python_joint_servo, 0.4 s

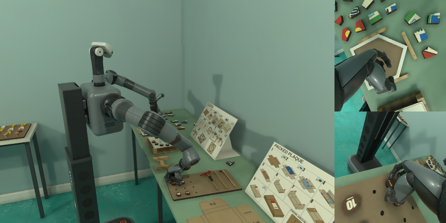R joints 18 94 -57 114 123 -54 -108, 311 -357 10, 1 0 -100, -35 94 -1, 11, tips 17 27 108, 26 65 110, 6 44 75, -13 40 67. L joints 71 77 -94 90 102 -53 111, 601 355 107, 8 -70 -71, -8 -71 70, 14, tips 17 -25 107, 26 -68 109, 6 -44 74, -13 -40 67. Torso joints 706. Base. Camera -291 -1381 830, 46 83 -32, 87 -49 -2
right.servo_j([0.322, 1.641, -0.999, 1.991, 2.140, -0.949, -1.884])
right.gripper.move(0.011)
right.move_thumb(0.017, 0.027, 0.108)
right.move_index(0.026, 0.065, 0.110)
right.move_middle(0.006, 0.044, 0.075)
right.move_ring(-0.013, 0.040, 0.067)
left.servo_j([1.247, 1.346, -1.640, 1.564, 1.787, -0.922, 1.941])
left.gripper.move(0.014)
left.move_thumb(0.017, -0.025, 0.107)
left.move_index(0.026, -0.068, 0.109)
left.move_middle(0.006, -0.044, 0.074)
left.move_ring(-0.013, -0.040, 0.067)
torso.move(0.706)
base.move(0.000, 0.000, 0.000)

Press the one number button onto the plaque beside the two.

right.servo_j([0.322, 1.649, -0.995, 1.997, 2.145, -0.949, -1.883])
right.gripper.move(0.000)
right.move_thumb(0.018, 0.033, 0.105)
right.move_index(0.026, 0.060, 0.107)
right.move_middle(0.006, 0.044, 0.072)
right.move_ring(-0.013, 0.040, 0.064)
left.move_index(0.026, -0.067, 0.109)
